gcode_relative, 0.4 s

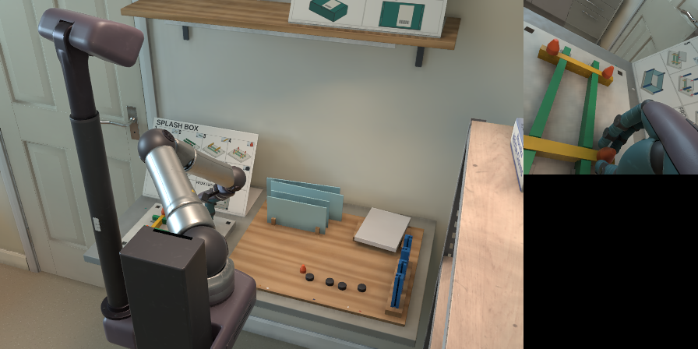R 565 252 60, -3 5 -100, 34 94 3, 13, tips 16 32 124, 24 59 126, 6 61 125, -10 43 56, -22 41 51. Base. Camera -816 -474 1202, 80 30 -53, 35 -94 -1

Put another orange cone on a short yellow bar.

G91 G1 X0.0 Y0.0 Z0.0 A0.0 B0.0 C0.0 S19.8
M100 (thumb) -1.5 -14.2 2.9
M100 (index) 1.9 10.7 2.4
M100 (middle) 0.2 8.7 2.1
